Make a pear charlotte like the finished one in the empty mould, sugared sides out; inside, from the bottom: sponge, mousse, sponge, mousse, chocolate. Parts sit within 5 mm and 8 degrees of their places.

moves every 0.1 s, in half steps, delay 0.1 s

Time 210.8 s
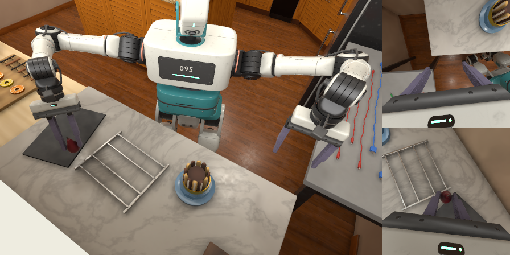C550 R406664360515590459407499464039e366619454 L582642340500600500412500547104e626599396

R623474470500474500500
R625476470502474500500
R626474468500474498500e543436410
R626474466500472498500e551442412
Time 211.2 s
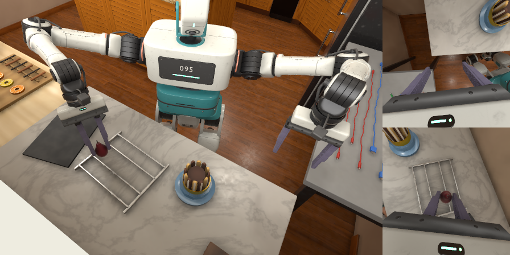C550 R433658353521591465415499447039e372602435 L582642340500600500412500547104e626599396

R624472468498472498500e559452413
R624472468498474498500e564460418
R624474468498474496500e570468420
R626474466498474496500
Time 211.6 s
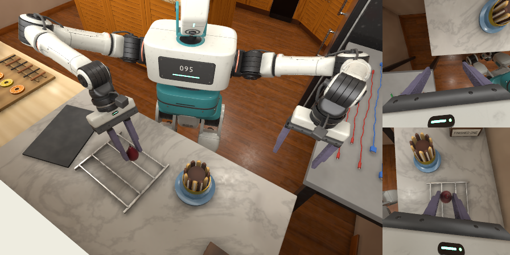C550 R461653346528591470428500431039e385590415 L582643340500600500412500547104e626599396

R626472466498474496500
R624472468496474496500
R624474466494474495500
R620480467496476496500e590500444
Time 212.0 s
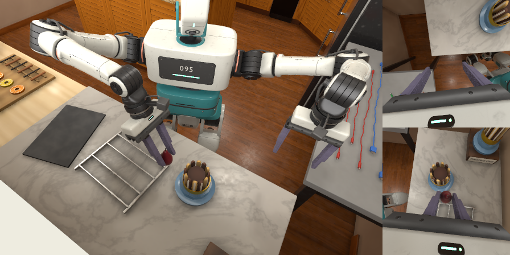C550 R489647340535591477443501418039e403587399 L582643340500600500412500547104e626599396

R595500473496480496500e572506459
R562518480496486496500
R529516489
R507506495
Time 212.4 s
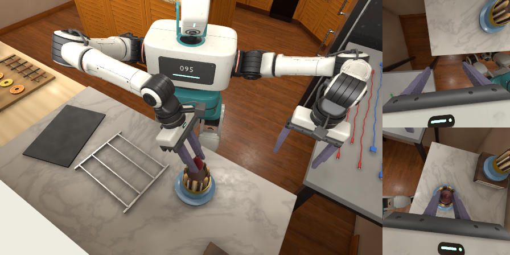C550 R510647335540590481457501410039e420588389 L582643340500600500412500547104e626599396

R498500498498500500500
hold
hold
R496512498
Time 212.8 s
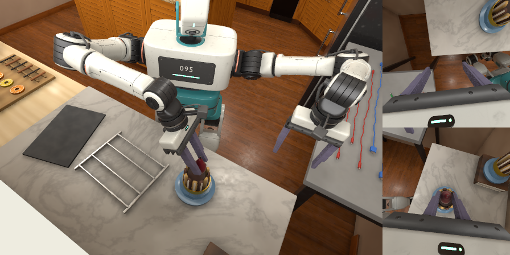C550 R511648334541589480457500410039e420589388 L582642340500600500412500547104e626599396

R492524497
R494528497
R496524500
R500514500
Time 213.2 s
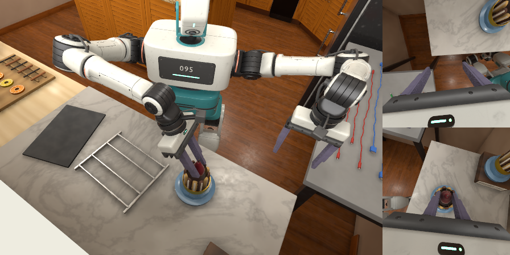C550 R510652333541589480457500410039e419590388 L582642340500600500412500547104e626599396

hold
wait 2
R500500500500500500514
hold
hold
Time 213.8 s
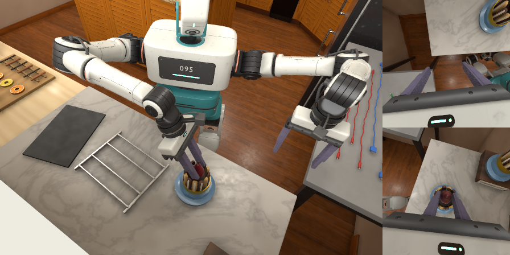C550 R510654333541589480457500410039e419591387 L582643340500600500412500547104e626599396

hold
hold
hold
R500486500
R500460500
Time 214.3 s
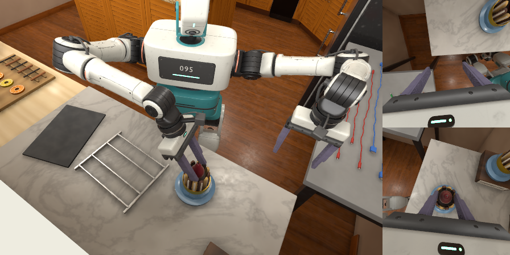C550 R510654333541589480457500410053e419591387 L582643340500600500412500547104e626599396

R499430508
R500408522
R499412550
R500436586
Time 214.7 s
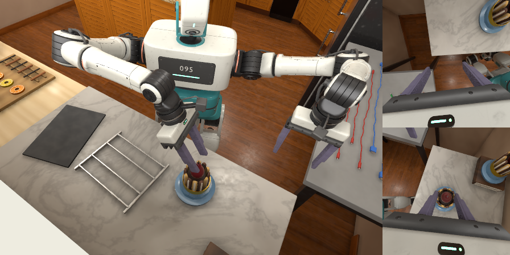C550 R510640335541589480457500410053e419586390 L582643340500600500412500547104e626599396

R499462594e474460544
R501476576
R501486548
hold
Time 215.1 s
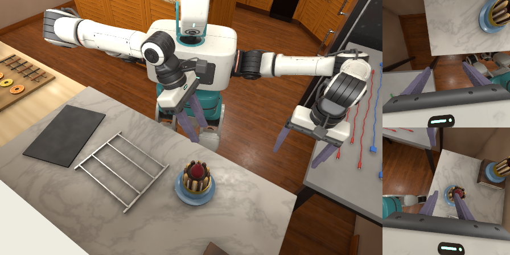C550 R510629353541589479457499410053e414578399 L582642340500600500412500547104e626599396

R500500504
hold
hold
hold
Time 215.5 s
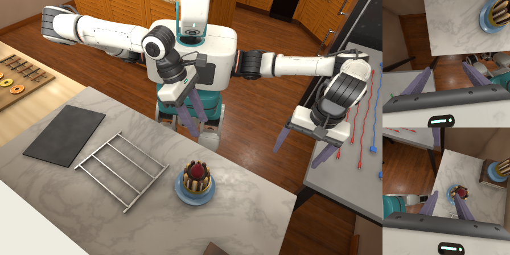C550 R510629356541589480457500410053e414577400 L582643340500600500412500547104e626599396

hold
hold
hold
hold
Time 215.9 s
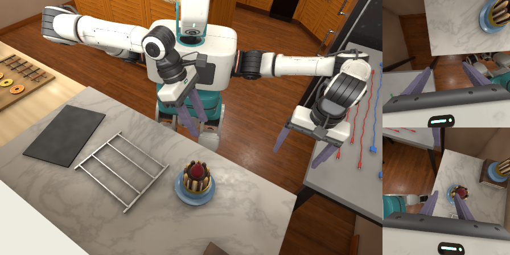C550 R510629356541589480457500410053e414577400 L582642340500600500412500547104e626599396

hold
hold
hold
hold
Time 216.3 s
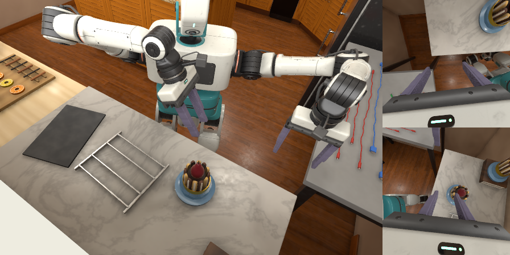C550 R510629356541589480457500410053e414577400 L582642340500600500412500547104e626599396

done
